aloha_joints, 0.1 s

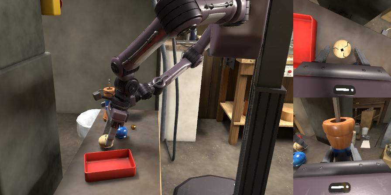R joints 32 12 -77 68 14 3 -141, 553 168 793, 62 76 -17, 78 -63 0, 40. L joints 86 67 -122 105 -47 -29 -26, 454 378 759, 29 18 -94, 53 -85 0, 69. Torso joints 713. Base. Camera 101 1130 1195, 25 -91 -32, -96 -28 3
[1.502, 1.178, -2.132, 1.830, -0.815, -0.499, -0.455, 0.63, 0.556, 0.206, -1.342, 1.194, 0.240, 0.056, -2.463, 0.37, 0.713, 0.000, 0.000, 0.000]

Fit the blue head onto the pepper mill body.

[1.557, 1.232, -2.096, 1.937, -0.929, -0.517, -0.403, 0.65, 0.556, 0.208, -1.342, 1.196, 0.241, 0.054, -2.464, 0.28, 0.713, 0.000, 0.000, 0.000]
